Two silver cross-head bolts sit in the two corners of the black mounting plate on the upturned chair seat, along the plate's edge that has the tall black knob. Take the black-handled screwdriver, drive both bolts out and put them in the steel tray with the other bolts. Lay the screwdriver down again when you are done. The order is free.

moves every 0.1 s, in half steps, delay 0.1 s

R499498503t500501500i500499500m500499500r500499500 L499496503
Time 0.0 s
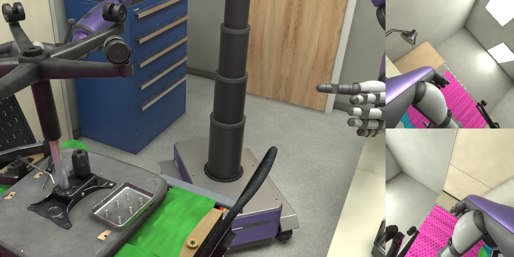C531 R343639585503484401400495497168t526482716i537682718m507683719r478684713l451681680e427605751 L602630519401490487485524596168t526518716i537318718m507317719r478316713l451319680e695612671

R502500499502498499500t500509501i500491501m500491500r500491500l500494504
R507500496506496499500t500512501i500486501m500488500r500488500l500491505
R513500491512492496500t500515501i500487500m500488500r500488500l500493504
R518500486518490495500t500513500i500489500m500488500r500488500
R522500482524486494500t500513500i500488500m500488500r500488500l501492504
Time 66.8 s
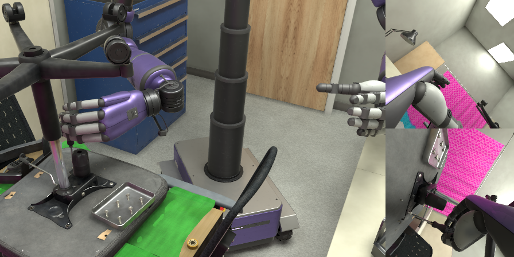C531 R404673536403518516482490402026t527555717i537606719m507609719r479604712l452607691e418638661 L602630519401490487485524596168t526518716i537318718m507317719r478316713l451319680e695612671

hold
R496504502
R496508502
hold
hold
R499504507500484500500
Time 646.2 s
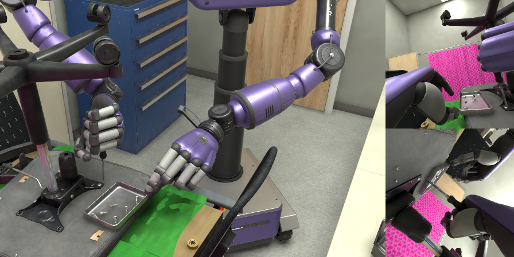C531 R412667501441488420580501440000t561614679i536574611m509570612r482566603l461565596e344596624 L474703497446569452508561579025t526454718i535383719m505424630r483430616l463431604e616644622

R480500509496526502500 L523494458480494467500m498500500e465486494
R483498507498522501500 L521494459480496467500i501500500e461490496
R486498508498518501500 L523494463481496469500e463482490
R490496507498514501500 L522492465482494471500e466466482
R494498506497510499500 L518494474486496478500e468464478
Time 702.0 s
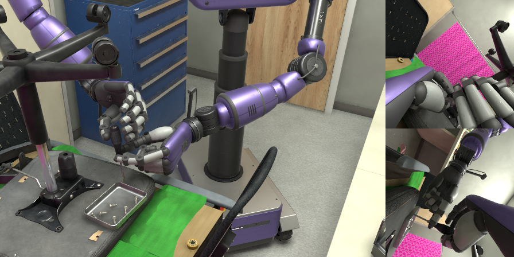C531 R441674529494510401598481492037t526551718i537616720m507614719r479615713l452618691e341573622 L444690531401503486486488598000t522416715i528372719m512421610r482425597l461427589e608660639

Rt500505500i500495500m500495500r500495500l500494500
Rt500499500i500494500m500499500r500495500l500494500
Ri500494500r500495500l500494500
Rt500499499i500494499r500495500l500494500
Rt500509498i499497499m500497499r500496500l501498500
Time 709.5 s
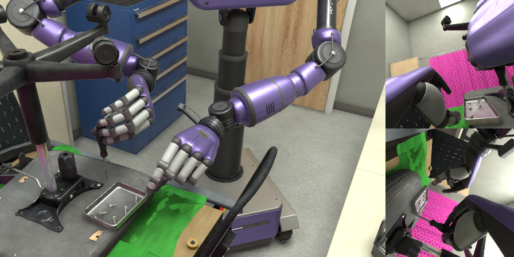C531 R432670522426520435564489424026t526556717i536607719m507609719r479602713l452606691e353618623 L475697494447567448508565576045t527467718i527368720m511424630r483429616l463432604e617643620

R491500482503530501500 L523508467484496470500e466498504
R490502485503528501500 L524510469484494470500e463502506
R492502489503522501500 L525512471487494471500e465498503
R493498490500516500500 L524508473488494473500
R495498496500510500500 L520502478489496479500
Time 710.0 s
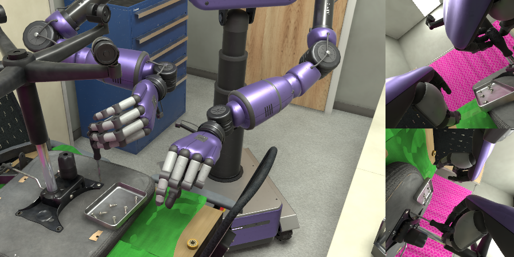C531 R428671519412522457542493410026t526556717i536607719m507609719r479602713l452606691e365635618 L484702484469572437525570568045t527467718i527368720m511424630r483429616l463432604e611642620

L515500485492498484500
L510500490494498489500
hold
hold
hold
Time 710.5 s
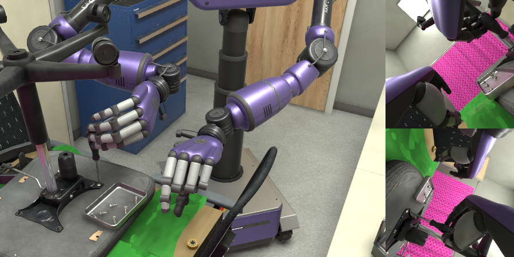C531 R428671518411522460540493408026t526556717i536607719m507609719r479602713l452606691e366635618 L487703480478571433531570564045t527467718i527368720m511424630r483429616l463432604e610640620

hold
R499500503500498500500 L502490499499502498500
R499500503500496500500 L502484492498506496500
R497502504501494502500 L507474483494512494500
R497502504501492502500 L510468476492516493500
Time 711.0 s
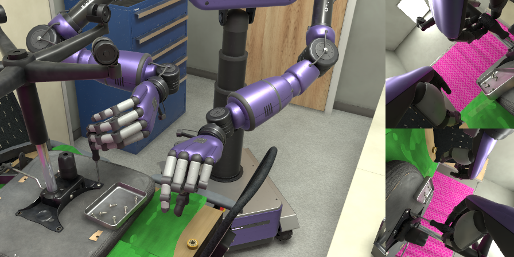C531 R428671518412522458542494409026t526556717i536607719m507609719r479602713l452606691e365634618 L487701478477570433534570562045t527467718i527368720m511424630r483429616l463432604e611638618

R498504505501492502500 L513464473492518493500
R498502505501492502500 L513462473493518495500
R497502504501494502500 L511460474493518495500
R497500504502496499500t501528491i500483494 L511460478493518495500
L509466484494514497500
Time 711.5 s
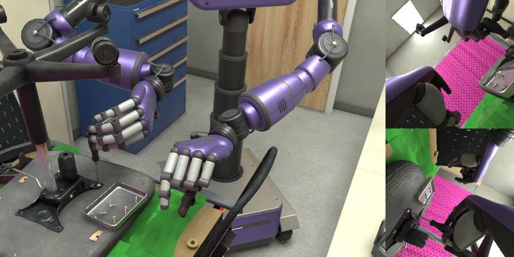C531 R428672518415521452548495412026t526556717i536607719m507609719r479602713l452606691e361629620 L489692470471567432549572550045t527467718i527368720m511424630r483429616l463432604e617631612

R499498503500500500500 L509474491496508497500
L504484500497504499500e488490495
hold
hold
hold
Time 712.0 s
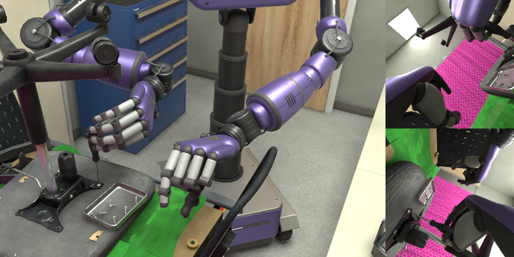C531 R427672518415521452548495412026t526556717i537607719m507609719r479602713l452606691e361629620 L490689467468566432553572545045t527467718i527368720m511424630r483429616l463432604e618628610

hold
hold
R498500501
R497500499
hold
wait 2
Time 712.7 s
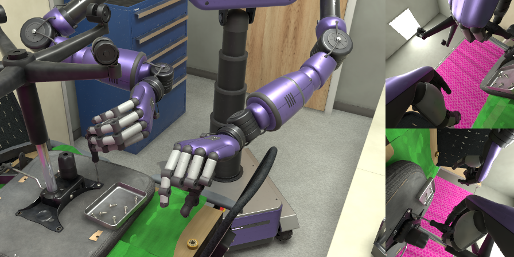C531 R427673518415521452548496412026t526556717i537607719m507609719r479602713l452606691e361629620 L490689467468566432553572545045t527467718i527368720m511424630r483429616l463432604e618628610

R502504504
R501508502
R501508502
hold
hold
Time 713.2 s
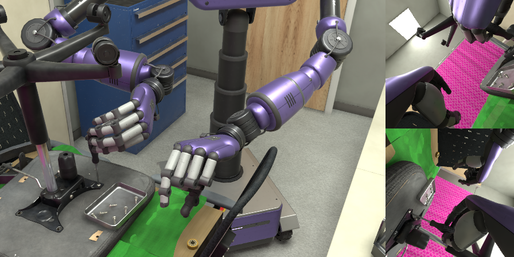C531 R427674518415521452548495412026t525556717i537607719m507609719r479602713l452606691e361630620 L490689467468566432553572545045t527467718i527368720m511424630r483429616l463432604e618628610

hold
hold
R499496503
R499494503
R501494502
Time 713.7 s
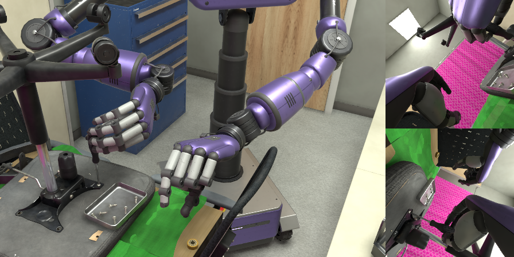C531 R427673518415521452548496412026t526556717i537607719m507609719r479602713l452606691e361630620 L490689467468566432553572545045t527467718i527368720m511424630r483429616l463432604e618628610

hold
R500496500
hold
hold
hold
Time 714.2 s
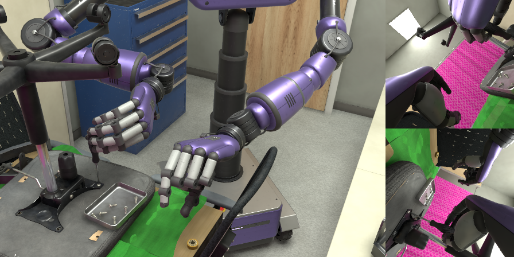C531 R428673517415521452548495412026t526556717i537607719m507609719r479602713l452606691e361630620 L490689467468566432553572545045t527467718i527368720m511424630r483429616l463432604e618628610

R500500504
R500502504
R499504503
R499504503
hold
hold
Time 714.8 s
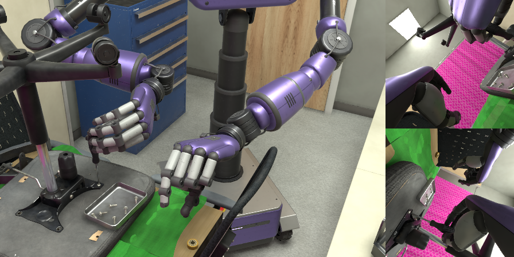C531 R428674518415521452548495412026t525556717i537607719m507609719r479602713l452606691e361630620 L490689467468566432553572545045t527467718i527368720m511424630r483429616l463432604e618628610

hold
hold
hold
R497502506500486500500t503527492
R494504510500472500500
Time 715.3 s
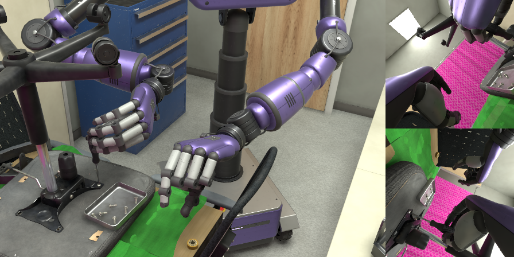C531 R428674517416521449551495414026t525556717i537607719m507609719r479602713l452606691e360628620 L490689467468566432553572545045t527467718i527368720m511424630r483429616l463432604e618628610

R491504514500464500500 L500490509
R490504512500464500500
R490504510502466499500
R487504509502466499500
R487500509502466499500
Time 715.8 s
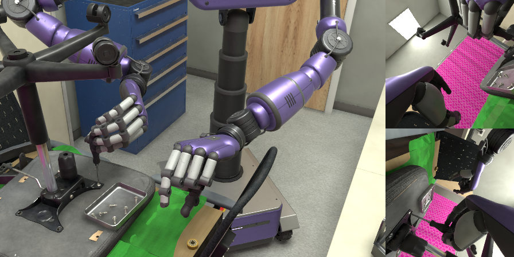C531 R428674518438520425576495435026t525556717i537607719m507609719r479602713l452606691e345597623 L490689467468566432553572545045t527467718i527368720m511424630r483429616l463432604e618628610

R487500509502466499500
R488500507500468500500
R488502507501470502500
R491502505503482501500
hold
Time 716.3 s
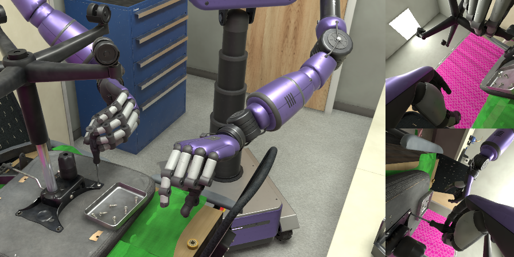C531 R428674519462521410591495460026t525556718i537607719m507609719r479602713l452606691e341570621 L490689467468566432553572545045t527467718i527368720m511424630r483429616l463432604e618628610

hold
hold
hold
R494502506500486500500
R490502507500470500500
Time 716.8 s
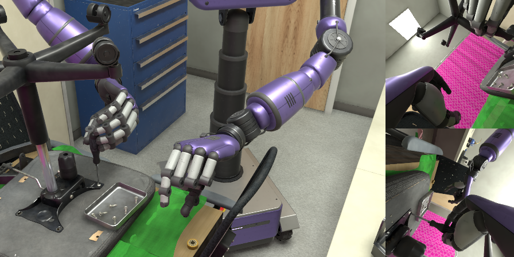C531 R428674519464521409593495462026t525556717i537607719m507609719r479602713l452606691e341568621 L490689467468566432553572545045t527467718i527368720m511424630r483429616l463432604e618628610

R486504508500464500500
R485504506500466500500
R484502504501466502500
R485502501501468502500t505528492
R485502501501468502500
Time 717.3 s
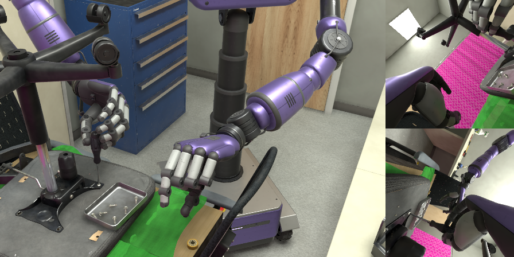C531 R427674520497520402600495496026t525556718i537607719m507609719r479602713l452606691e343551618 L490689467468566432553572545045t527467718i527368720m511424630r483429616l463432604e618628610

R485502501501468502500
R485502501501468502500
R487502500500468500500
R487502498500468500500
R487504498501468502500
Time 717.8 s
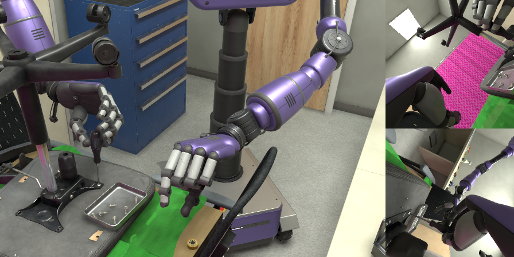C531 R426674520529520406596495528026t525556718i537607719m507609719r479602713l452606691e344546616 L490689467468566432553572545045t527467718i527368720m511424630r483429616l463432604e618628610

R487502498501468502500
R488502499501472502500
R493504499501484502500
hold
hold
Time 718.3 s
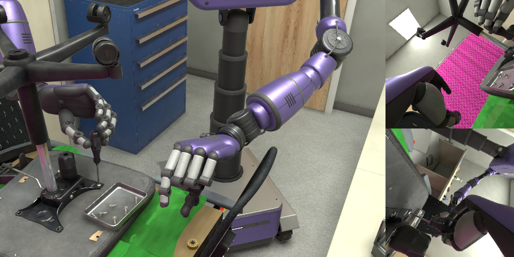C531 R426674520548521415587495549026t525556718i537607719m507609719r479602713l452606691e344549615 L490689468468566432553572545045t527467718i527368720m511424630r483429616l463432604e618628610

hold
R497502504
R497494504
R499484503500502500500
R506484503499514498500
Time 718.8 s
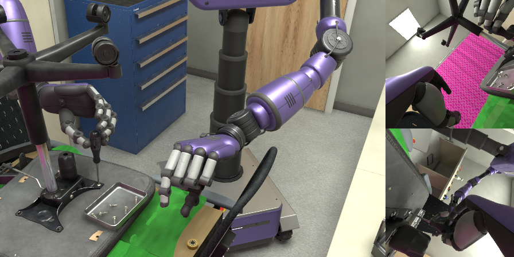C531 R425673520546521414588496546026t527556718i537607719m507609719r479602713l452606691e345546615 L490689467468566432553572545045t527467718i527368720m511424630r483429616l463432604e618628610

R512490505499530498500
R513498507500538500500
R513496507500538500500
R511498508500536500500
R511498508500534500500
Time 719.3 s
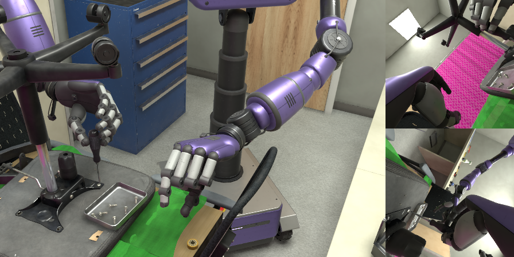C531 R426672519515521403599496515026t527556718i537607719m507608718r479602713l452606691e344544617 L490689467468566432553572545045t527467718i527368720m511424630r483429616l463432604e618628610

R513498507499534498500
R514496504499534498500
R514498504501534497500
R514496504499534498500
R513498502499534498500
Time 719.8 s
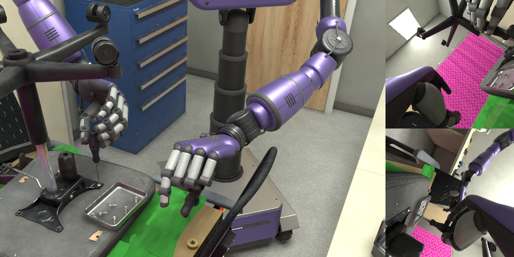C531 R427672519481521404598496480026t527556718i537607719m507608718r479602713l452606691e342554620 L490689467468566432553572545045t527467718i527368720m511424630r483429616l463432604e618628610

R513498502499534498500
R513498500499534498500
R512496498499536498500
R510498497499536498500
R510498497500534500500t502528491
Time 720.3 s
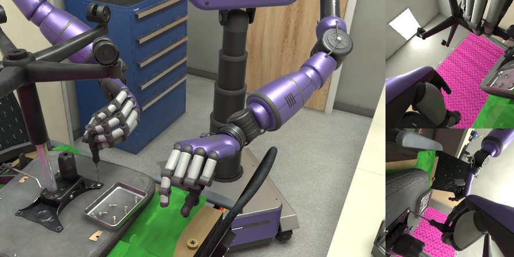C531 R427672518449521417585496447026t527556718i537607719m507608718r479602713l452606691e342579621 L490689467468566432553572545045t527467718i527368720m511424630r483429616l463432604e618628610

R510498497498534501500
R512496496497536499500
R509498495497536499500
R508498494497536499500e563640482
R508498494498536501500
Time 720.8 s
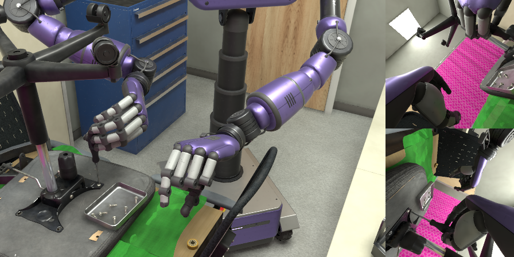C531 R427672518424522439561496421026t527556718i537607719m507608718r479602713l452606691e352613620 L490689467468566432553572545045t527467718i527368720m511424630r483429616l463432604e618628610

R508498494498534501500
R505502497498520501500
R503504501498506501500
R499502503
R499500503
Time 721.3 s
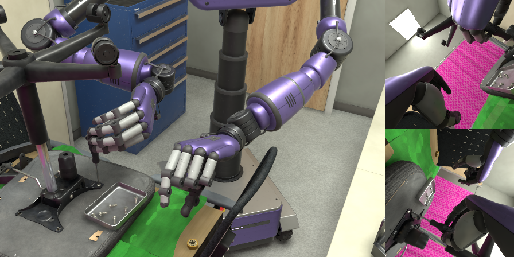C531 R428673517414521453547496412026t527556718i537607719m507608718r479602713l452606691e362629618 L490689468468566432553572545045t527467718i527368720m511424630r483429616l463432604e618628610

Rt501528491
hold
R498498505
R498498508
R497498511
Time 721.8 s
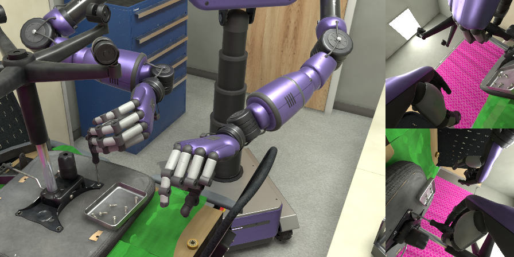C531 R428673518415521452548495412026t527556718i537607719m507608718r479602713l452606691e361629618 L490689467468566432553572545045t527467718i527368720m511424630r483429616l463432604e618628610

R496498509
hold
R499498503
hold
hold
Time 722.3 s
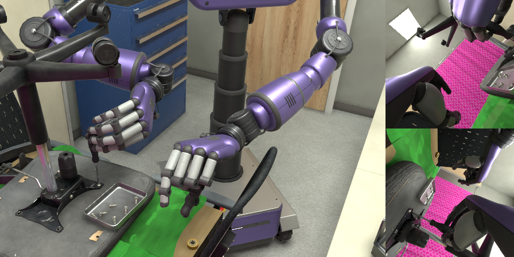C531 R427673519415521452548496412026t527556718i537607719m507608718r479602713l452606691e361628619 L490689467468566432553572545045t527467718i527368720m511424630r483429616l463432604e618629610

hold
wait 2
R502502504
R502506504
R499506503
hold
